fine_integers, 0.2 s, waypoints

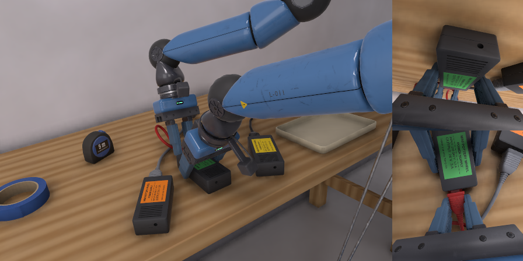R 444 -269 24, -12 36 -92, 85 52 9, 26. L 410 -196 20, 30 -49 -82, 85 53 0, 62. Base. Camera 379 373 363, 5 -91 -42, -100 -1 -9
44432,-26892,2421,-13542,-24851,-3805,2597,40994,-19590,2037,12530,22539,-3954,6221,0,0,0

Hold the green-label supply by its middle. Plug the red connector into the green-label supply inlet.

43558,-25573,2072,-13345,-24503,-3998,0,41675,-20606,1818,12299,22450,-4004,5202,17,23,5
